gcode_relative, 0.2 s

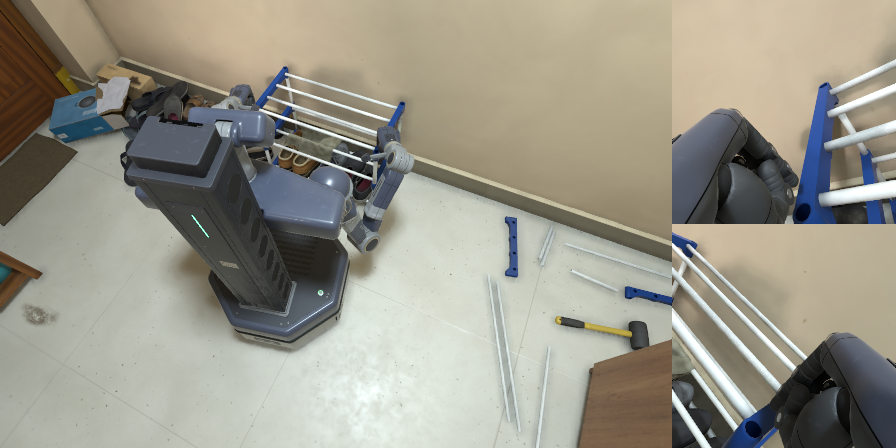R 456 -297 459, 39 22 -89, 86 26 44, 0, tips 21 44 81, 17 48 124, 6 43 75, -10 40 66, -22 38 59. L 583 235 458, 44 -4 -90, -89 -11 -43, 0, tips 21 -44 81, 17 -48 125, 6 -43 75, -10 -40 66, -22 -38 60. Base. Camera -487 -399 1586, 46 15 -88, 21 -98 -5

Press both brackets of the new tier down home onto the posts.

T1 G91 G1 X0.9 Y0.1 Z-2.8
T2 G91 G1 X0.7 Y-0.4 Z-2.3
